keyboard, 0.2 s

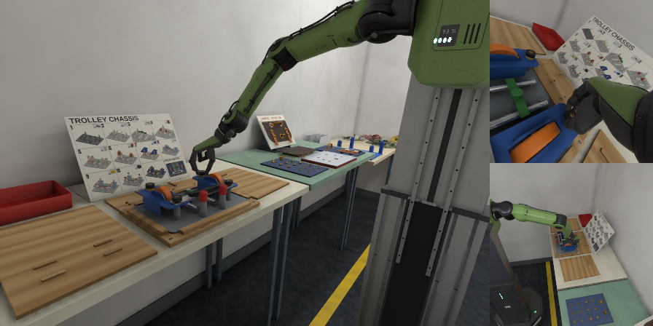R -140 291 935, -6 100 -3, -99 -5 14, 16, tips 13 31 124, 24 59 125, 6 65 125, -10 43 55. Base. Camera 383, 2 26 97, 100 -6 0

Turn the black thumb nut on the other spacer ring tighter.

> x13 thumb -13 -32 14 index 3 12 6 middle 1 18 8
